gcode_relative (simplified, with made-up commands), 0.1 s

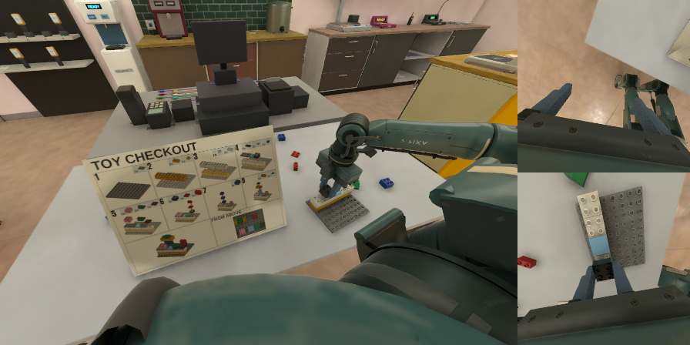R 313 -397 79, 0 0 -100, -100 1 0, 30. L 261 400 247, 0 0 -100, 0 -100 0, 110. Base. Head -29 45. Camera 101 -39 505, 62 -34 -70, -48 -88 0

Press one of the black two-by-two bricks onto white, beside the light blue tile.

T1 G91 G1 X-0.2 Y-0.3 Z-1.1 A0.0 B0.0 C0.0 S0.0
